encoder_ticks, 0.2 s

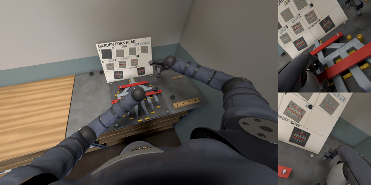R joints 53 53 -64 98 38 -65 63, 601 -290 949, 2 7 -100, 97 -25 0, 62, tips 15 5 125, 24 80 125, 6 84 125, -10 40 66, -21 39 60. L joints 32 -1 -63 97 -4 -95 66, 461 -94 900, -1 -4 -100, -100 -4 2, 11, tips 16 -29 107, 18 -64 108, 6 -45 63, -10 -43 56, -22 -42 50. Torso joints 778. Base. Head -14 56. Camera 119 -18 1477, 54 -14 -83, -25 -97 0
2654,2654,1318,3167,2483,1304,2767,62,15,5,125,24,80,125,6,84,125,-10,40,66,-21,39,60,2410,2038,1329,3154,2001,962,2800,11,16,-29,107,18,-64,108,6,-45,63,-10,-43,56,-22,-42,50,778,0,0,2048,1884,2686

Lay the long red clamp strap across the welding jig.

2653,2673,1325,3081,2486,1340,2824,53,15,13,124,24,76,125,6,79,125,-10,40,66,-22,39,59,2409,2038,1329,3159,2000,959,2800,0,18,-45,99,21,-48,98,6,-45,63,-10,-43,56,-22,-42,50,777,0,0,2048,1884,2686
